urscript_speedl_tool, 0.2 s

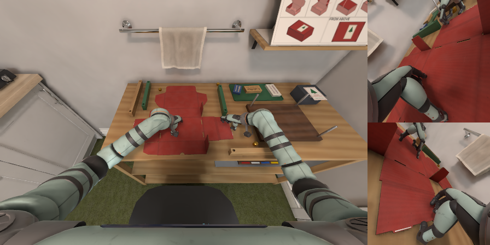R 244 583 392, -9 99 9, -72 -12 68, 28, tips 11 11 91, 13 66 91, 5 37 62. L -37 574 371, -1 100 -1, -52 -2 -85, 60, tips 12 9 102, 13 -91 103, 5 -37 63. Base. Head 0 50. Camera 584, 0 82 58, 100 0 0

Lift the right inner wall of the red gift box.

speedl(in_tool([0.002, 0.006, -0.024, -0.19, 0.03, 0.00]), a=5) # right
rq_move(169) # right
set_thumb([0.000, 0.000, 0.000]) # right
set_index([0.000, 0.000, 0.000]) # right
set_middle([0.000, 0.000, 0.000]) # right
speedl(in_tool([0.000, 0.000, 0.000, 0.00, 0.00, 0.00]), a=5) # left
rq_move(112) # left
set_thumb([0.000, 0.000, 0.000]) # left
set_index([0.000, 0.000, 0.000]) # left
set_middle([0.000, 0.000, 0.000]) # left
set_base([0.000, 0.000, 0.00])
set_head([0.00, 0.00])
